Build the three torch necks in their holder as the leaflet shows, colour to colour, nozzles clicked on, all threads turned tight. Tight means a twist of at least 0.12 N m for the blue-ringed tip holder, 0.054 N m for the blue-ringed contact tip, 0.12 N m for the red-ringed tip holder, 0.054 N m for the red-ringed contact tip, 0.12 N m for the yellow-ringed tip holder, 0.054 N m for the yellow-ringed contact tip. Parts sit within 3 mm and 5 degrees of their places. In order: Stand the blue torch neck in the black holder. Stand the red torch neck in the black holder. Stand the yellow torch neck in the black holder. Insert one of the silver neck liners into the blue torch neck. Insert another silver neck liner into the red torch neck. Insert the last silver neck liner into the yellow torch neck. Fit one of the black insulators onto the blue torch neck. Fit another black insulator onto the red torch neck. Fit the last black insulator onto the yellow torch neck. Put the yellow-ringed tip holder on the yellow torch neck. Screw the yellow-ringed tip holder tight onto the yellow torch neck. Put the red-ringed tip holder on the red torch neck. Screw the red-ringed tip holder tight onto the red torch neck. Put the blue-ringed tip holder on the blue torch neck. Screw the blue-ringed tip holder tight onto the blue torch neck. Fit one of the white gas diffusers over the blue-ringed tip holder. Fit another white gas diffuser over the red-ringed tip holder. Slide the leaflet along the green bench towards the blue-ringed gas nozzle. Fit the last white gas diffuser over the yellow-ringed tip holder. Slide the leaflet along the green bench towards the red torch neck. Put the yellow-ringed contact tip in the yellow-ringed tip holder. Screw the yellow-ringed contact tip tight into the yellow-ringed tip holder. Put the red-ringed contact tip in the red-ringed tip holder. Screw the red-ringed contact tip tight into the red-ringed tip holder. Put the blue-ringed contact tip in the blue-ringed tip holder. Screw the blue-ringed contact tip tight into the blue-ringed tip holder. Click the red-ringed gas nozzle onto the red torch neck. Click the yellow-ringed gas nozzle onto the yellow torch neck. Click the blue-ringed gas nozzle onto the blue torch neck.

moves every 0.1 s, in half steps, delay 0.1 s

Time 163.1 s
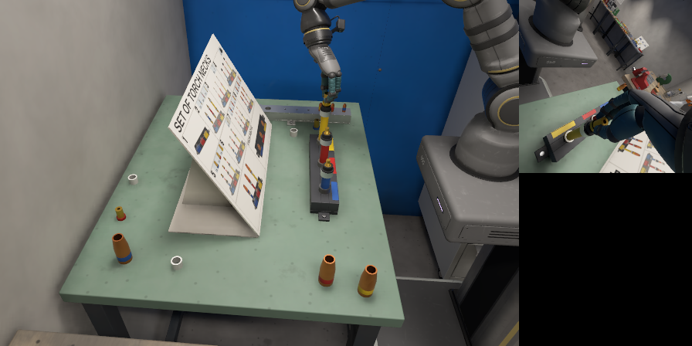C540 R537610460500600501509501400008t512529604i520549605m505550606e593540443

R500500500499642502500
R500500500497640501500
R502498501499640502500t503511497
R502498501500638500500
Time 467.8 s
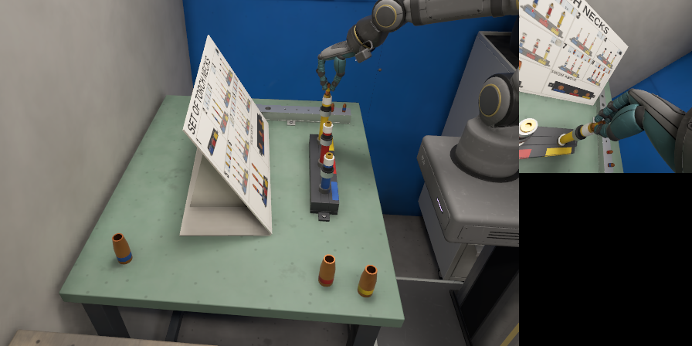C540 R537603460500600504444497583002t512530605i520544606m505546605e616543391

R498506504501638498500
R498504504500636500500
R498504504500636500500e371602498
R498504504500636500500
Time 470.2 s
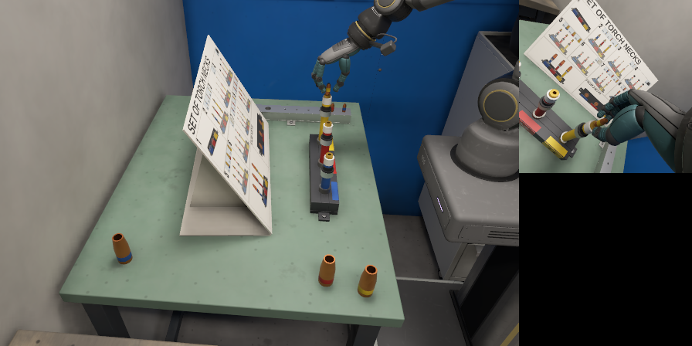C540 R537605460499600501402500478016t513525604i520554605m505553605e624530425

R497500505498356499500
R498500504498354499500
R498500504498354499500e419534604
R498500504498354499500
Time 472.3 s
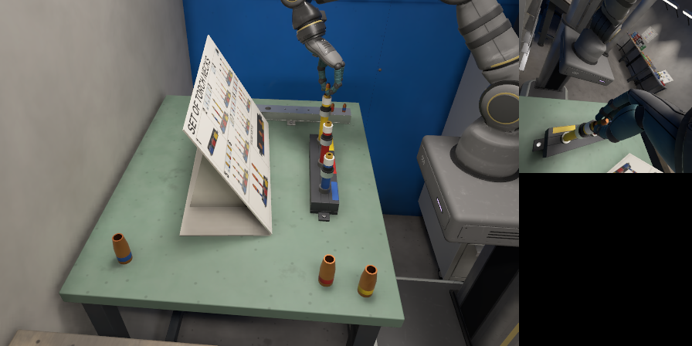C540 R537605460500600500564500423004t513530604i521546606m506547605e591546456

Rt500504499i499498499m500499499
Rt501509497i498497499m500497498
Rt501512496i499495498m499496498
R500500500500532500500t501510497
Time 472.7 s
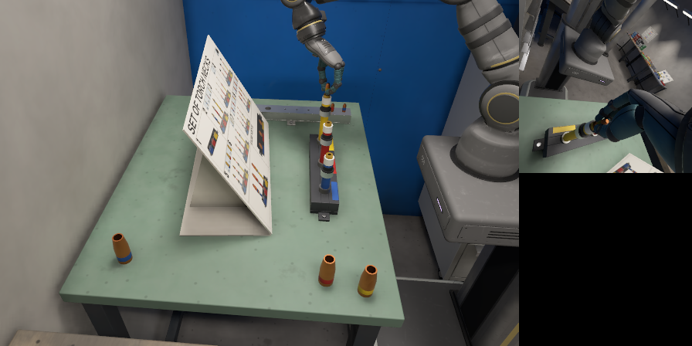C540 R537606460500600500564500423002t513531604i520545605m505547605e591546456

R500500500502576501500i499494498m499495498
R502500501502618501500m500495498
R504500502499638502500
R502500501499644502500t502509497
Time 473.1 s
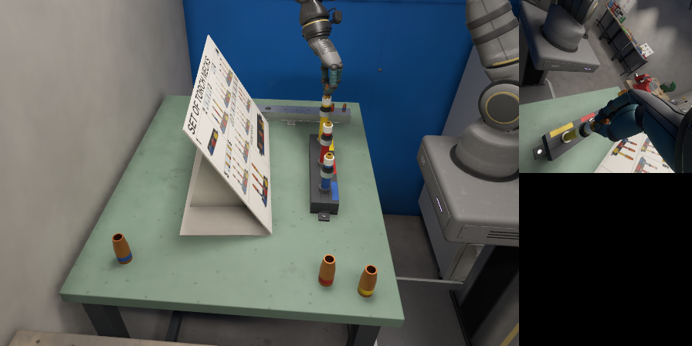C540 R537606460500600501507501400001t512532604i520544605m505547605e598541454

R502500501499646502500
R502500501499646502500
R502500501499646502500
R502500501499646502500
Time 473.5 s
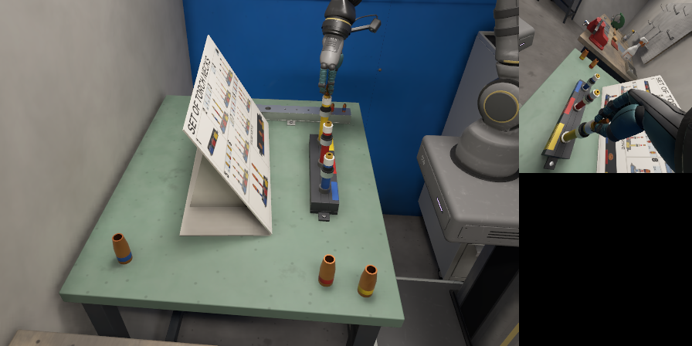C540 R537606460500600501431500428001t512532604i520544605m505547605e612532442

R502500501500644500500
R500500500500642500500
R501500498499640502500
R499498497501636503500e538508400
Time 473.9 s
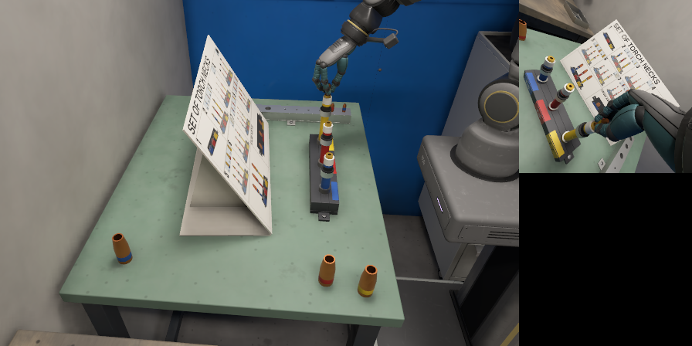C540 R537606460501600500400501501001t512532604i521544605m505547605e624530426

R499498497501632503500
R496496498501630503500e474534363
R496496500502634501500
R496500500502640501500t502510497m500494497
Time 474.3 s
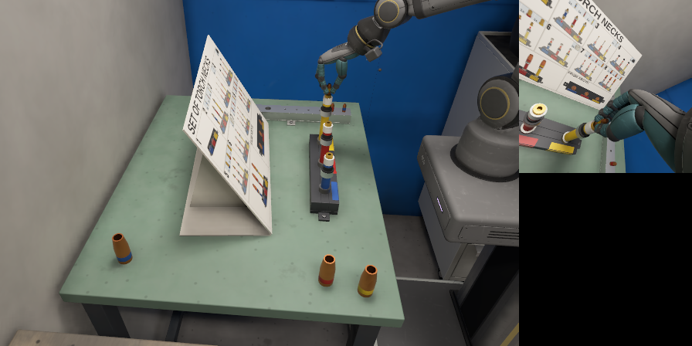C540 R537605459499600499427500569001t512532604i521544605m505547605e623534406

R497506501501644498500
R496508503501646498500e371622386
R496506503501646498500e365620431
R496502503500644500500
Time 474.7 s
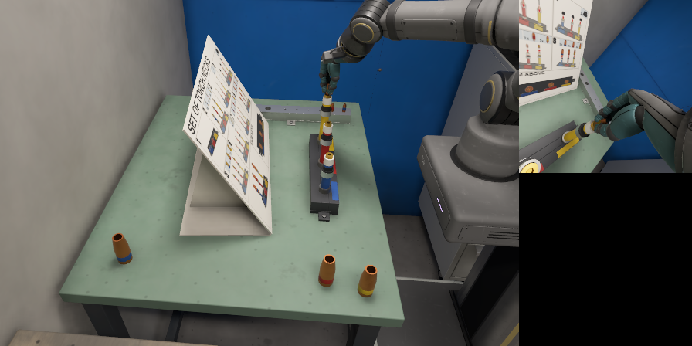C540 R537606459500600500502500600001t512532604i521544605m506547605e603553385

R497502501500644500500
R499500502500626500500
R499500502500584500500
R499500502500542500500
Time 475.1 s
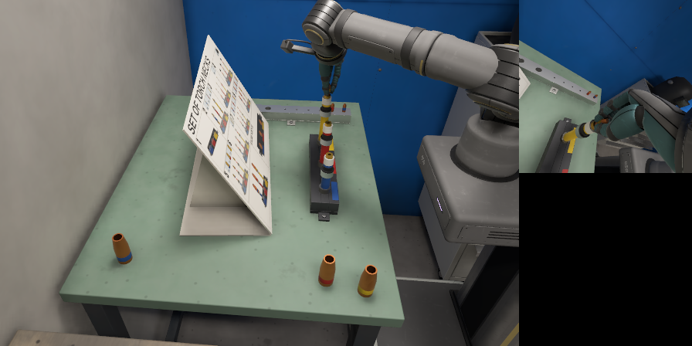C540 R537606459500600501560499580001t513532604i521544605m506547605e584565388

hold
hold
hold
R500500500497452501500t502508497i498496499m499495498
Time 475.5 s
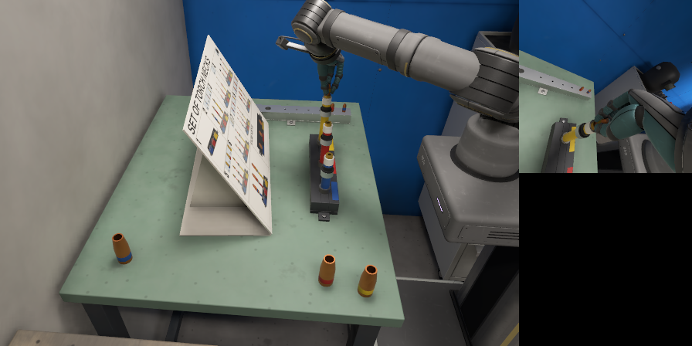C540 R537606459500600501565499576001t513532604i521544605m506547605e583565389

R500498500497406501500t501504499i499498499m500498499
R501498498497368501500t500499500i500500499m500501500
R503498499500356500500i500501499
R502498501502352501500t499498500i500501500m500502500e634400521
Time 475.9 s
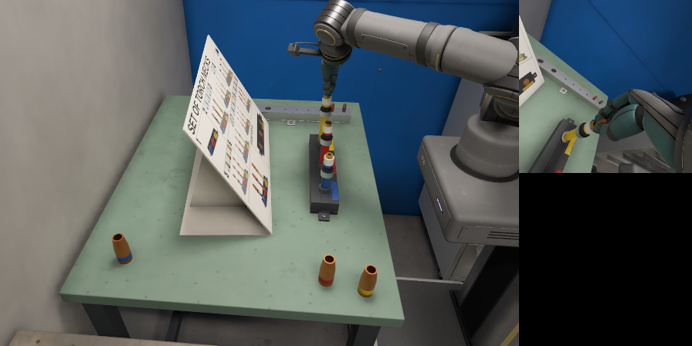C540 R537606459500600499502501600004t513530604i521546605m505547605e597556384

R502498501502352501500t499498500i500502500m500503500
R501496503502352501500t499496500i500504500m500505500
R501500503500354500500t500495500i500507500m500505500
R503504504500362500500t500497500e591416668
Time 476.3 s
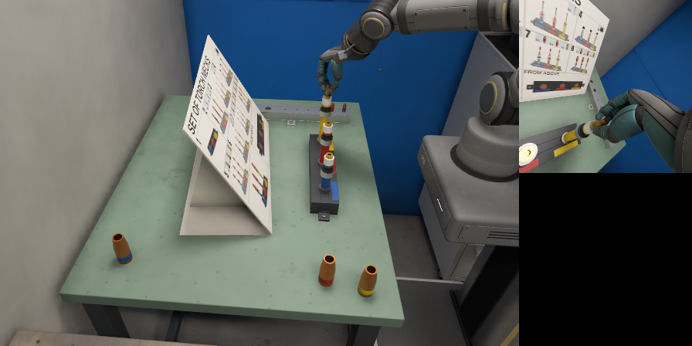C540 R537604459500600500434500575012t512527604i521550605m505552605e619537399

R502510505501368498500i499504500
R502512505501372498500
R499508506501368498500
R497504505500364500500
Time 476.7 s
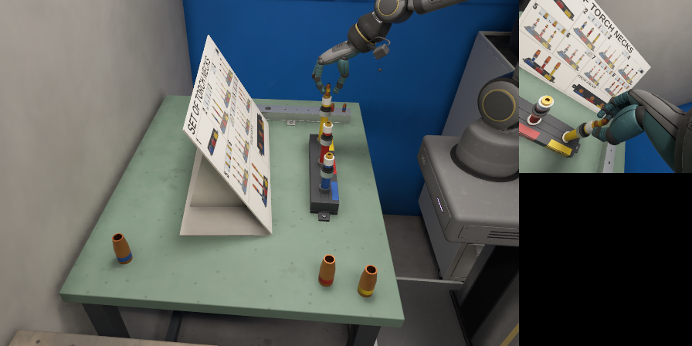C540 R538606459501600500400501510016t513525604i520554605m505554605e626530422

R497500505499358502500
R497498505499356502500
R498498504499354502500
R498498504499354502500
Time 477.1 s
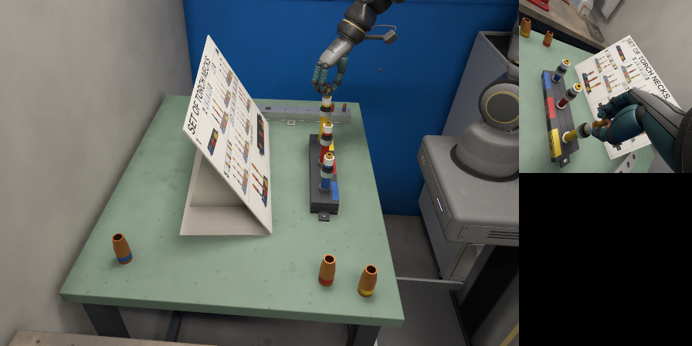C540 R537606460500600501432501427016t513525604i520554605m505554605e615531438

R498498504498356499500e416542591
R498498504498356499500
R498498504501356498500
R499498502500356500500
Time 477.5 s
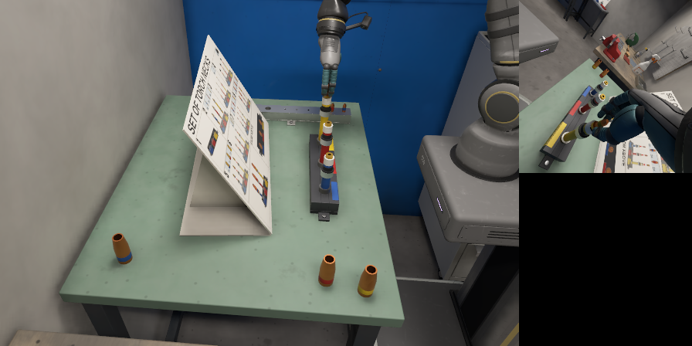C540 R537606460500600500497500400016t513525604i520554605m505554605e601538451

R497498501500356500500
R497498501499386497500
R497498501501430498500
hold
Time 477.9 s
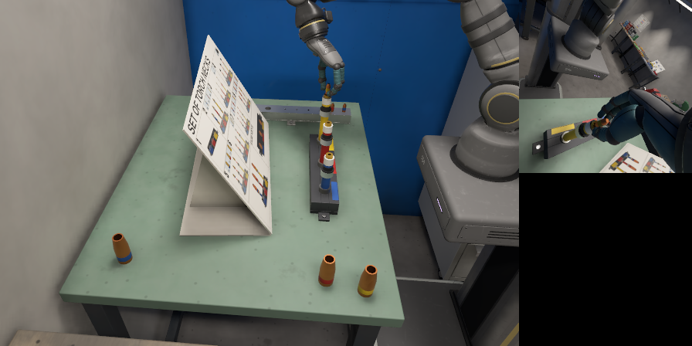C540 R536606460500600500561500421016t513525604i520554605m505554605e591545455

hold
hold
Rt500501500
Rt500505500i500495500m500496500
hold
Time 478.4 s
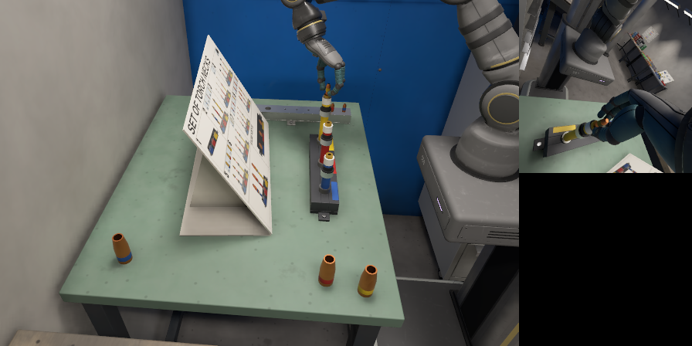C540 R537606460500600500564500423014t513526604i520553605m505553605e590546455

Rt500505500i500495500m500496500
Rt500505500i500495500m500495500
Rt500504500i500495500
Rt500499500i500494500m500495500
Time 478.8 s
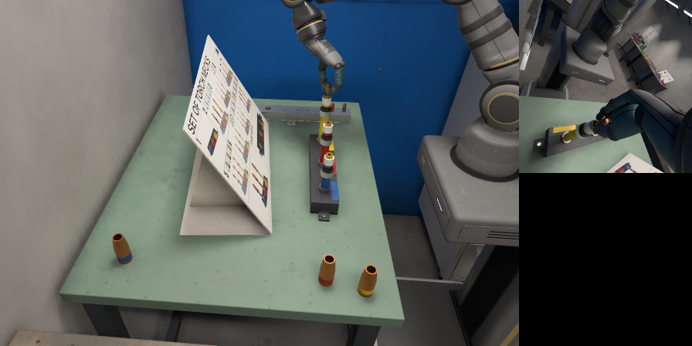C540 R537605460500600500564500423004t513531605i520547606m505548606e591546455

Rt500504498i500498499m500499499
Rt501509497i499498498m500498498
Rt501514495i499498498m500497498
Rt501512496i499496498
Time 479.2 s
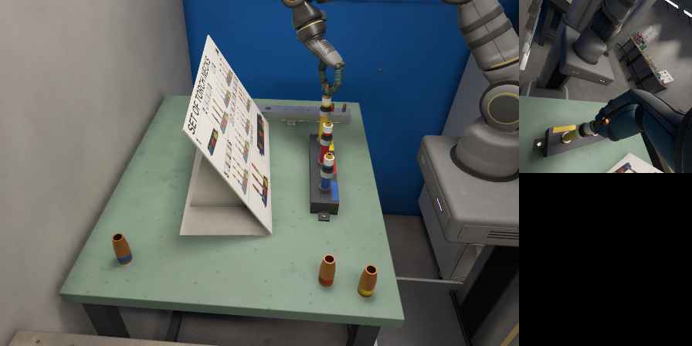C540 R537606460500600500564500423002t513533604i520547605m506548605e591546455

R500500500500528500500m499495498
R500500500500572500500t501509497
R502500501500614500500
R502498501499636502500
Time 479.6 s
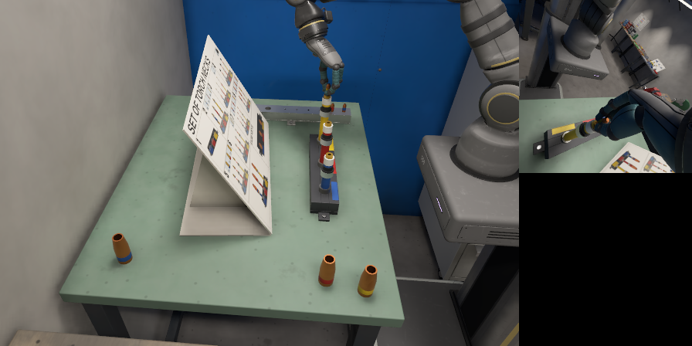C540 R537606460500600501529501404001t513533604i520546605m505547605e595543454

R502498501499644502500
R502498501499646502500
R502498501499646502500
R502498501499644502500
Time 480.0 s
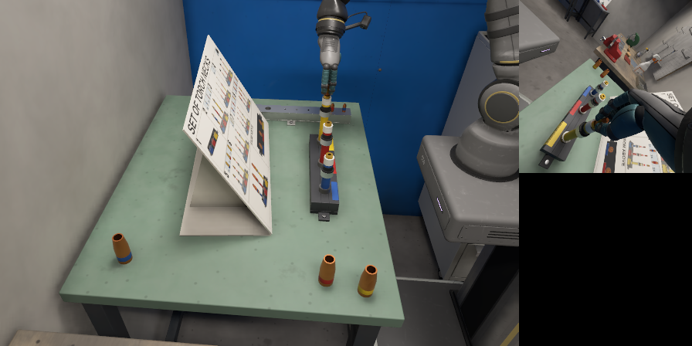C540 R537606460500600501458501409001t512533604i520546605m505547605e608534446

R503498499499644502500
R503500499499644502500
R501500498499646502500
R501498498500646500500
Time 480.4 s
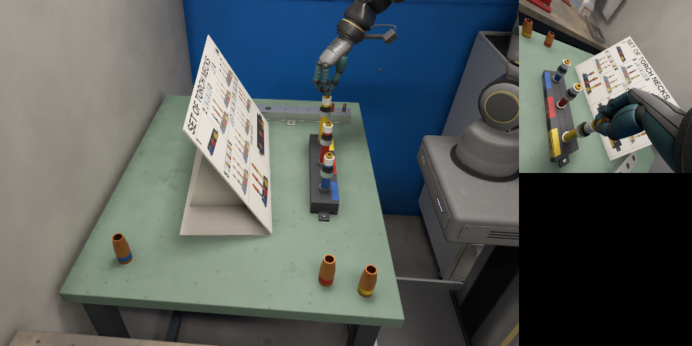C540 R537606460501600500402501480001t512533604i520546605m505547605e621530430

R498498499499640502500e540508397
R496496498501634503500
R496496498501630503500
R496496498502634501500
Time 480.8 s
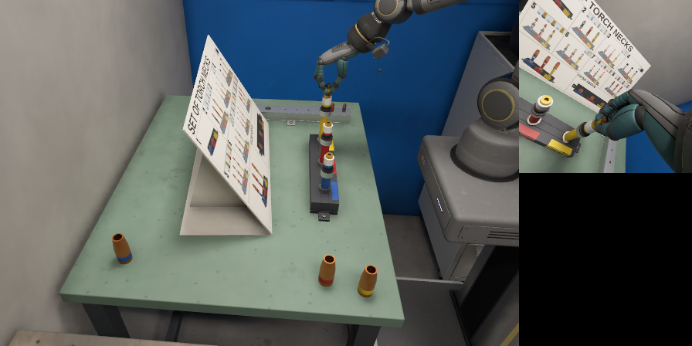C540 R537605459500600499411501545001t512533604i520546605m505547605e625532413

R496498500503640499500
R497504501504644497500e385604351
R497506501501646498500
R497506501501646498500
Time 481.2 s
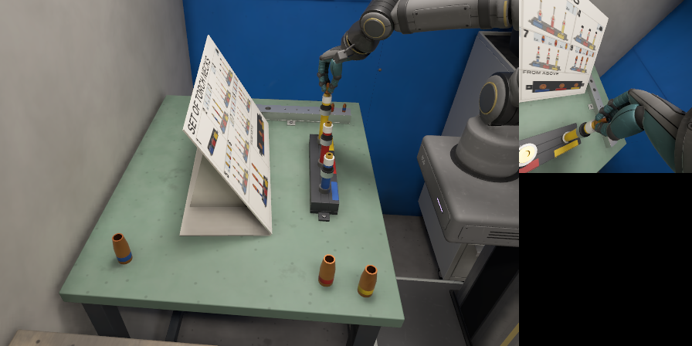C540 R537605459500600500471500596001t512533604i520546605m505547605e609546389

R496504503500644500500
R498502504500644500500
R498502504500626500500
R499500502500584500500
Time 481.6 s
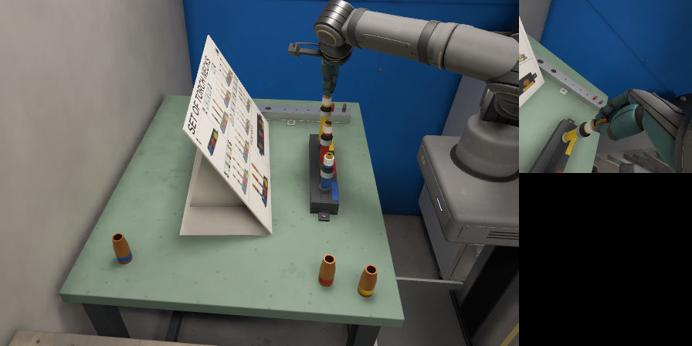C540 R537606459500600500556500583001t512533604i520546605m505547605e588561387

R499500502500542500500
hold
hold
hold
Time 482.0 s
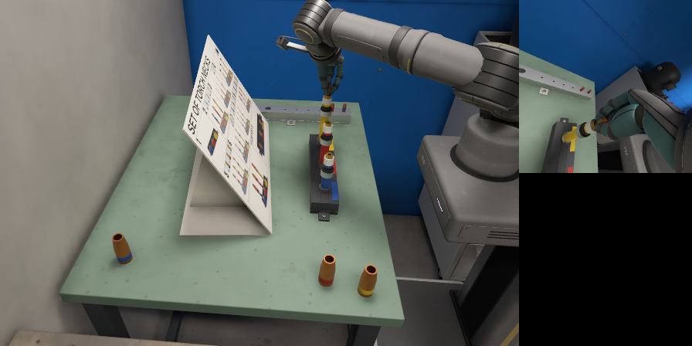C540 R537606459500600501565500576001t512533604i520546605m505547605e583564389

R500498500498454499500t501509497
R502498501498408499500t501506498i499497499m500498499
R503498499498370499500t501499500i500502500m501502500
R504498502500358500500t500493500i500506500m501506500e629420488
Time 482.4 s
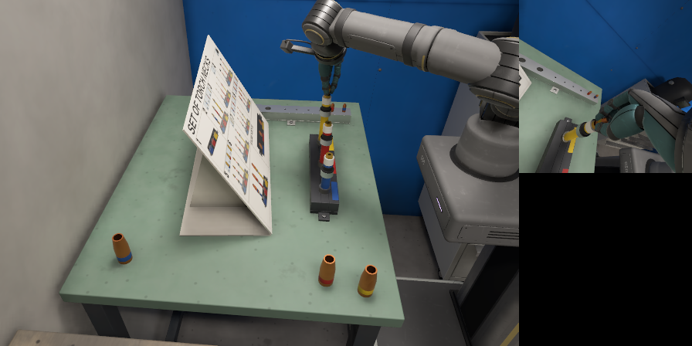C540 R537606459500600499531501595002t513533604i521548605m505547605e593558386

R502498501502354501500t500492500i499506500m501506500
R501496503502354501500t500493500i500505500m500506500
R502498501502354501500i500503500m500503500
R501500503502356501500i500501500m500501500
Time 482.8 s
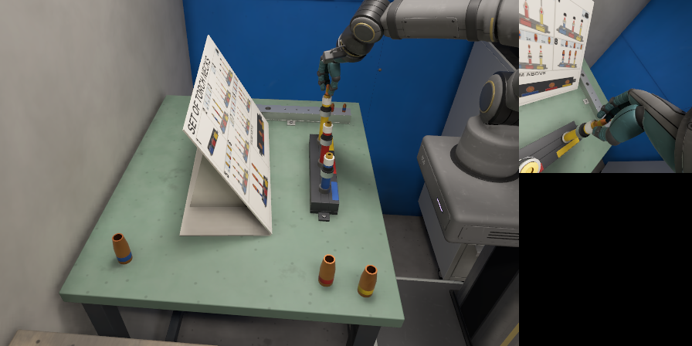C540 R537605459500600500451500587016t513525604i520554605m505554605e615541394

R503506504500362500500
R502510505501370498500
R502510505502372496500
R499506506501372498500
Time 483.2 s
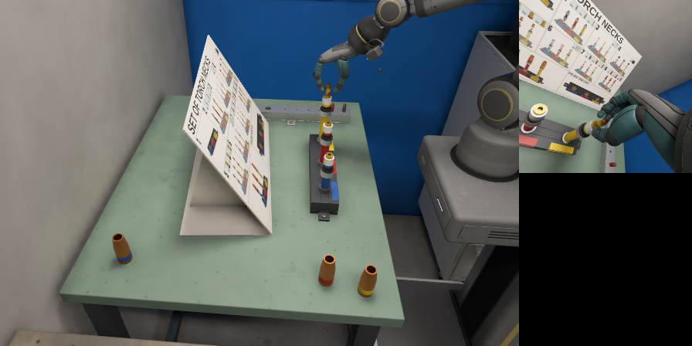C540 R538606459501600500402501519017t513525604i520554605m506554605e627531419

R497502505500366500500
R497498505499362502500
R495496504499358502500
R497496505499356502500
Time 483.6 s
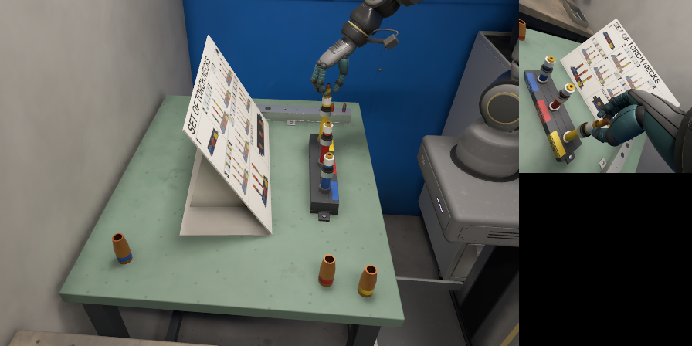C540 R537606460501600500411501454017t513525604i520554605m506554605e619530433

R498496504499354502500e415530593
R498498504499354502500
R498498504498356499500
R499498502498356499500
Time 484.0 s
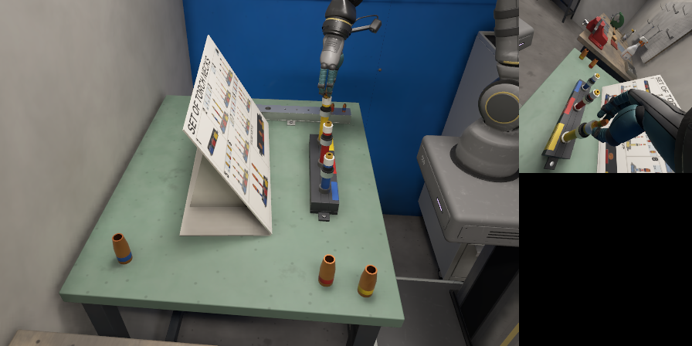C540 R537606460500600501475500403017t513525604i520554605m506554605e605536448

R497498501499356497500
R497498501500356500500
R497498501500382500500
R498498499500426500500
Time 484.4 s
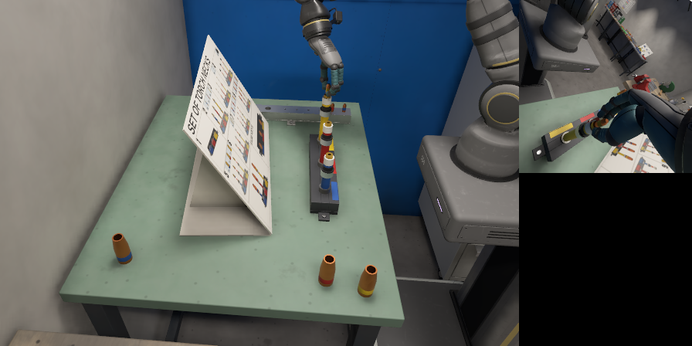C540 R537606460500600499558500418017t513525604i520554605m506554605e592544454

R500498500
hold
hold
hold
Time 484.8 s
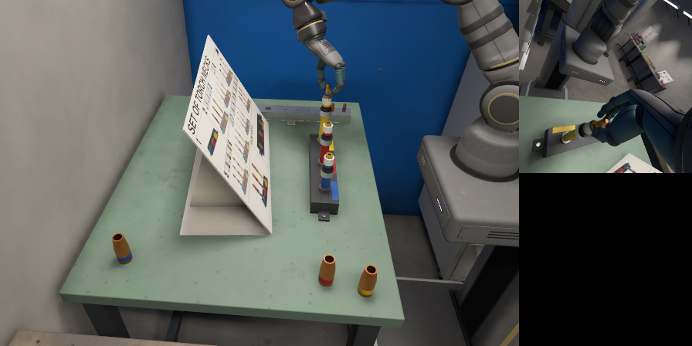C540 R537606460500600500564500423016t513525604i520553605m506553605e590545454

Rt500501500i500498500m500498500
Rt500504500i500495500m500496500
hold
Ri500495500m500496500
Rt500503500i500495500m500496500
Ri500495500m500496500
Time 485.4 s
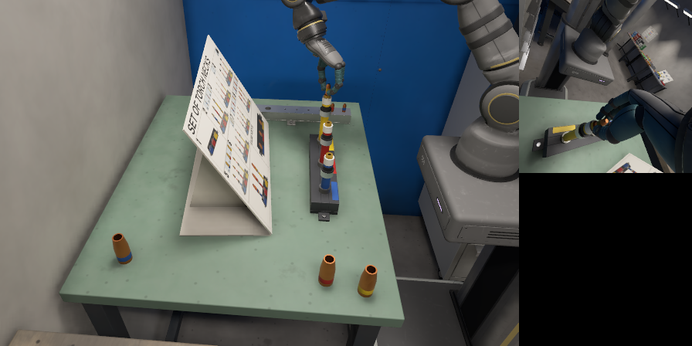C540 R537606460500600500564500423007t513529604i520548605m506549605e590545454

Rt499503500i500495500m500496500
Rt499499500i500495499m500495500
Rt500501499i499498499m500499499
Rt501506498i499498499m499499499
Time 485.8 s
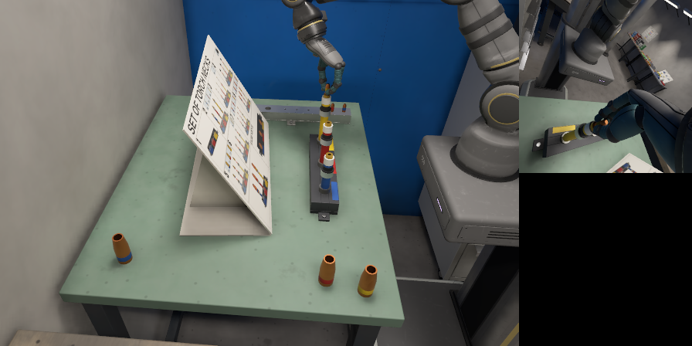C540 R537606460500600500564500423004t513528604i521543605m506545605e590545454

Rt502512497i499498499m499498498
Ri499496498
R500500500500506500500m500495498
R500500500500544500500t501508497i498495498
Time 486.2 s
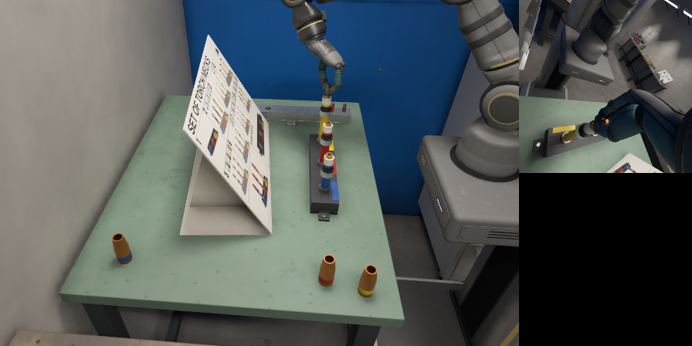C540 R537606460500600500563500423001t513532604i520544605m505547605e591545454

R500500500500590500500
R502500501500626500500
R502500501500640500500
R502498501500644500500
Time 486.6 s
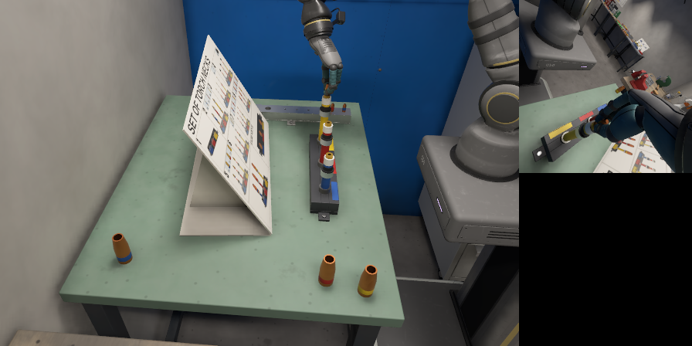C540 R537606460500600501500501400002t513531604i520544605m505546605e599540452

R502498501500644500500
R502498501499646502500
R502500501499646502500
R502500501499646502500
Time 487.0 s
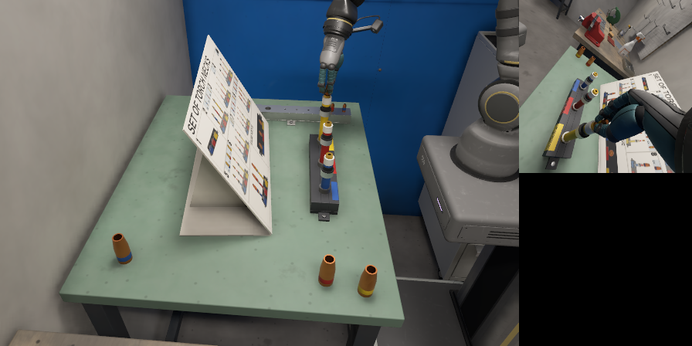C540 R537606460500600500427501432002t513531604i520544605m505546605e613532440

R502500501499644502500
R501500498499642502500
R501498498499640502500e558502406
R499498497502636501500
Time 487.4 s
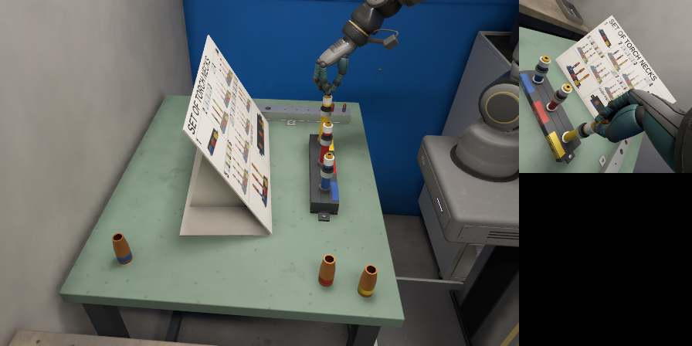C540 R538606460501600499400501507002t513531604i520544605m505546605e625530425

R498498499502630501500e501520385
R496496498502630501500
R496498500502636501500
R496500500503642499500t500509497i499496499m500494497e403586340
